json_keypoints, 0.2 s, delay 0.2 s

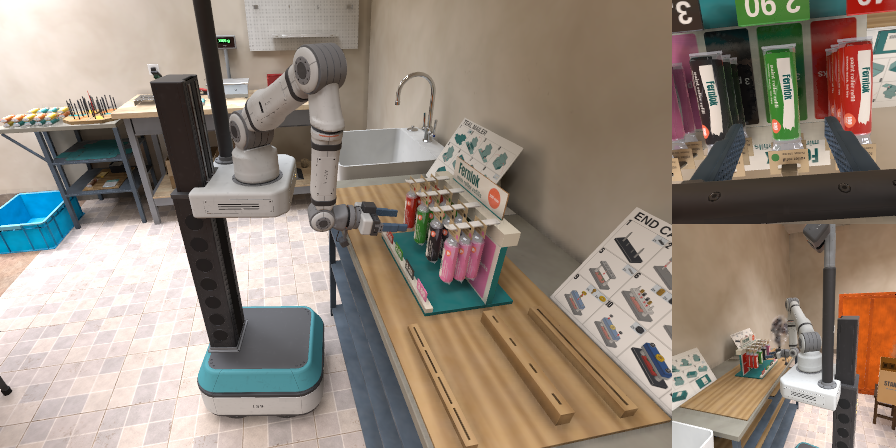R 495 -218 969, 97 17 -17, -17 98 0, 74. Base. Camera 316 -1125 1491, 0 86 -51, 100 -1 -1
{"arm": {"points": [378.1, -239.1, 989.4, 502.7, -264.9, 968.9, 486.3, -172.0, 969.0]}, "base": [0.0, 0.0, 0.000]}

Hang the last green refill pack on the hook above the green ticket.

{"arm": {"points": [330.4, -247.9, 989.9, 456.5, -281.1, 969.5, 437.1, -172.8, 969.8]}, "base": [0.2, 0.0, 0.001]}
